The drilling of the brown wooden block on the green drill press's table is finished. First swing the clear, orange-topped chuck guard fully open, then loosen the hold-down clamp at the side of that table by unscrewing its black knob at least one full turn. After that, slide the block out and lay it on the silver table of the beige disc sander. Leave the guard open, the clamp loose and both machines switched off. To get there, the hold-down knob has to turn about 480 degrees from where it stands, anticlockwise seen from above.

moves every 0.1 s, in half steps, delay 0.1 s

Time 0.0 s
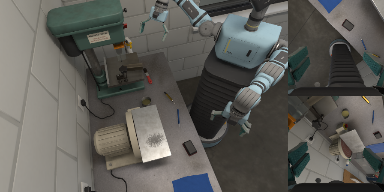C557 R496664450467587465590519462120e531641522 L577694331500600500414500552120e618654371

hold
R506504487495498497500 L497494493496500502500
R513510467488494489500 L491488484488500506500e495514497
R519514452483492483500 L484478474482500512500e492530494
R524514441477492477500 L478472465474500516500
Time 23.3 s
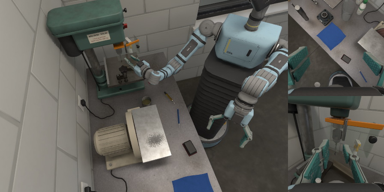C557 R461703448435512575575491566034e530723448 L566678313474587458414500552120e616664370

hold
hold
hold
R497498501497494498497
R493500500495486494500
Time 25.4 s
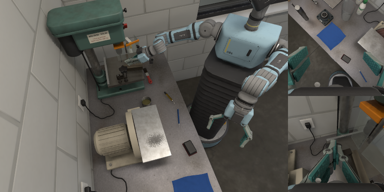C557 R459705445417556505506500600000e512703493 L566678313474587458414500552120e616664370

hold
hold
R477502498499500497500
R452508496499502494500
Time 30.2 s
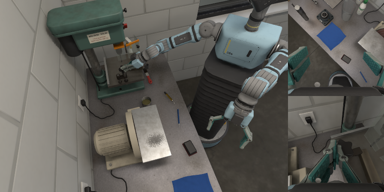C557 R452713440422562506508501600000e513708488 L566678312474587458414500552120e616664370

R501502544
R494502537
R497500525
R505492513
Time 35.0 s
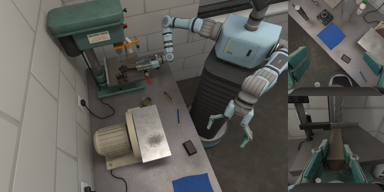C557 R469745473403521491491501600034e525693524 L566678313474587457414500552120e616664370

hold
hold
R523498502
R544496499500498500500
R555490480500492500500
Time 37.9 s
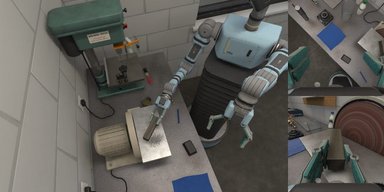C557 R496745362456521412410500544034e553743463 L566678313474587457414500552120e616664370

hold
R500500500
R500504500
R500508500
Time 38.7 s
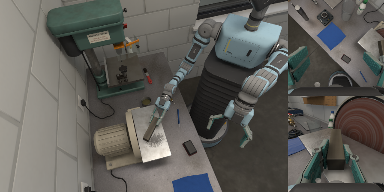C557 R496748362456521412410500544034e554743463 L566678313474587458414500552120e616664370

R500512500
R500498500
hold
hold
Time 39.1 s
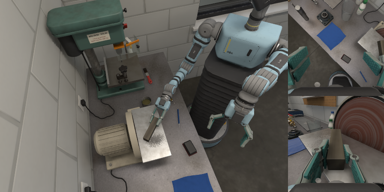C557 R497748362456520412410500544034e554743463 L567678313474587457414500552120e616664370

hold
R502500501
hold
R502500501500500500532
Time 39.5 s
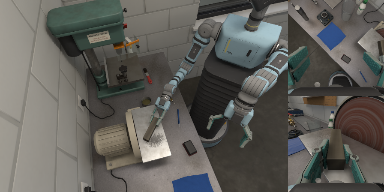C557 R496748362456520412410500544034e554743463 L566678313474587458414500552120e616664370

hold
hold
hold
hold
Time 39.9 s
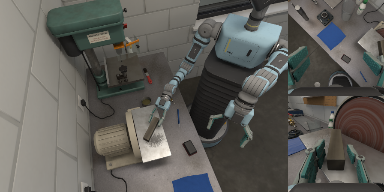C557 R496748362457520412410500544067e554743463 L566678313474587458414500552120e616664370

hold
R504494505500500500506
R509486516
R516472533
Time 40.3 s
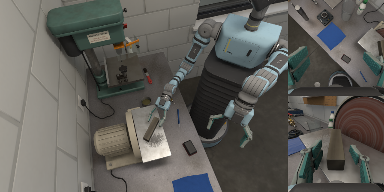C557 R497747363456520412410500544070e554743464 L566678313474587458414500552120e616664370

R525456551
R533446564
R536440571
R533442564
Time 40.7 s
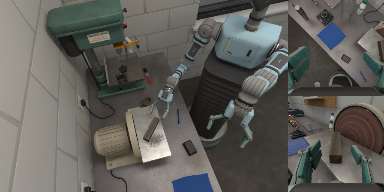C557 R503737375456521413411500545072e553744478 L566678313474587458414500552120e616664370

R526454550
R517468531
R508486513
hold
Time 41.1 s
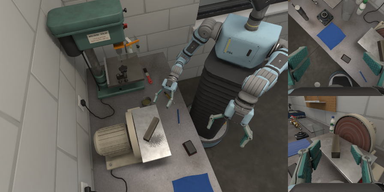C557 R508729384456521412410500544072e550742486 L566678313474587458414500552120e616664370

hold
hold
hold
hold
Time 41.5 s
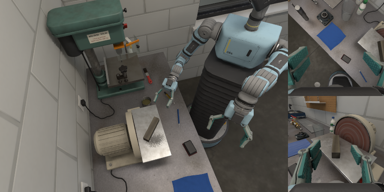C557 R508729384456520412410500544072e551742486 L566678313474587458414500552120e616664370

hold
hold
hold
hold
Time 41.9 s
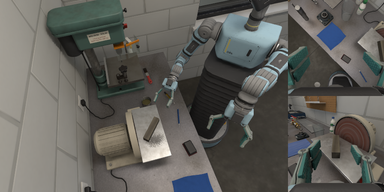C557 R508729384456520412410500544072e551742486 L566678313474587457414500552120e616664370

hold
hold
hold
hold
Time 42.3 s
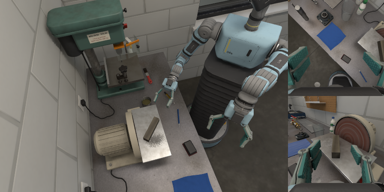C557 R508729384456520412410500544072e551742486 L566678313474587458414500552120e616664370

done
